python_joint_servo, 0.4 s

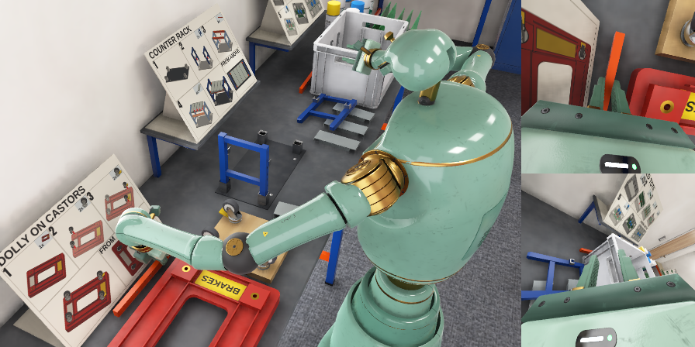R joints 54 86 -50 133 34 -80 -134, 526 -435 302, 90 -34 -27, 5 -53 84, 36. L joints 55 53 -40 52 -128 100 -121, 531 490 25, 9 -33 -94, -98 -22 -2, 13. Torso joints 306. Base. Camera -228 993 1074, 48 -60 -64, -77 -63 1
right.servo_j([0.939, 1.494, -0.867, 2.320, 0.597, -1.400, -2.335])
right.gripper.move(0.036)
left.servo_j([0.960, 0.923, -0.696, 0.910, -2.238, 1.750, -2.113])
left.gripper.move(0.013)
torso.move(0.306)
base.move(0.000, 0.000, 0.000)

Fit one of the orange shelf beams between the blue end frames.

right.servo_j([0.938, 1.496, -0.867, 2.321, 0.597, -1.399, -2.334])
left.servo_j([0.969, 0.944, -0.701, 0.950, -2.238, 1.773, -2.095])
left.gripper.move(0.000)
